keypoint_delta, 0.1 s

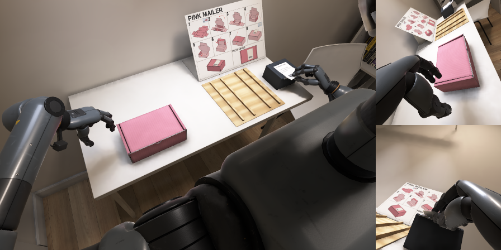R 482 635 729, -79 41 45, -22 -88 41, 0, tips 17 42 123, 24 55 125, 6 58 123, -13 40 59. L -285 562 370, 2 100 4, -62 4 -78, 60, tips 17 -8 124, 27 -85 125, 6 -85 125, -13 -40 67. Base. Camera 1501, 0 81 59, 100 0 0

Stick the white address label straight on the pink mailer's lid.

R504477495t501505498i500494498m500499500r500501498 L500500499497499497503499504t500500500i500500501m500500500r500500500 B500500500
